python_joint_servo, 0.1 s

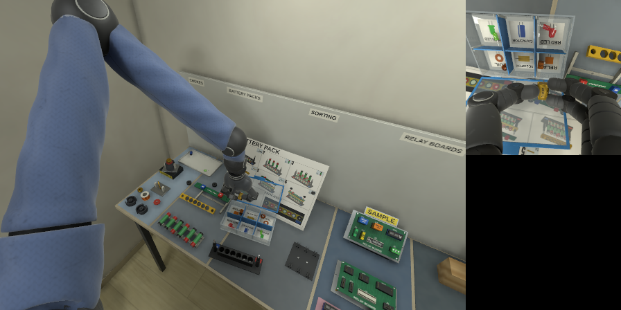R joints 133 28 102 126 41 -1 91, 238 -823 111, 6 -21 -98, 92 39 -2, 11, tips 0 -18 158, 15 15 160, -15 15 159. Torso joints 661. Base. Camera -146 -382 845, 53 -54 -65, -71 -70 1
arm.servo_j([2.313, 0.488, 1.772, 2.201, 0.711, -0.013, 1.592])
arm.gripper.move(0.011)
arm.move_thumb(0.000, -0.018, 0.158)
arm.move_index(0.015, 0.015, 0.160)
arm.move_middle(-0.015, 0.015, 0.159)
torso.move(0.661)
base.move(0.000, 0.000, 0.000)

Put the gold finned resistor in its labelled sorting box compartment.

arm.servo_j([2.305, 0.596, 1.741, 2.088, 0.747, 0.187, 1.555])
arm.gripper.move(0.007)
arm.move_thumb(0.000, -0.016, 0.158)
arm.move_index(0.015, 0.013, 0.159)
arm.move_middle(-0.015, 0.014, 0.158)
base.move(0.000, 0.000, 0.001)
